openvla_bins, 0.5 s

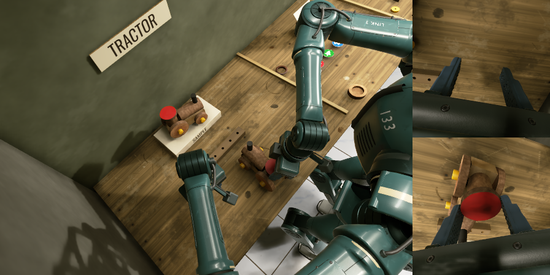R 199 84 743, -11 42 90, -26 86 -43, 56. L 6 158 709, 15 48 87, -75 63 -22, 58. Base. Camera 827, -16 -48 -86

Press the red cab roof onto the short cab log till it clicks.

129 131 133 128 128 128 107 128 128 128 128 128 128 135 128 128 128
